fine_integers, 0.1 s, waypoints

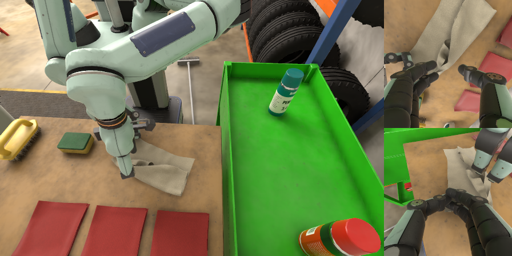R 523 199 829, 30 64 -71, 91 -42 1, 0, tips 0 -3 173, 15 4 177, -15 3 176. L 645 225 876, 3 -10 -99, 93 37 -1, 46, tips 0 35 176, 15 -35 178, -15 -34 178. Camera 872 433 1345, -60 -6 -80, -8 100 -2
52303,19886,82892,-21705,-13887,-9052,0,0,-278,17324,1517,368,17656,-1517,274,17584,64516,22548,87566,17101,25357,-990,4630,0,3476,17648,1517,-3451,17768,-1517,-3356,17812

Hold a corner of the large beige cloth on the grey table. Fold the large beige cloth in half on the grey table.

51537,18787,84173,-21840,-13764,-8981,0,0,1714,16090,1517,-1524,16658,-1517,-1488,16720,64380,22956,87055,15498,26116,-1931,2830,0,2476,17648,1517,-2451,17768,-1517,-2356,17812
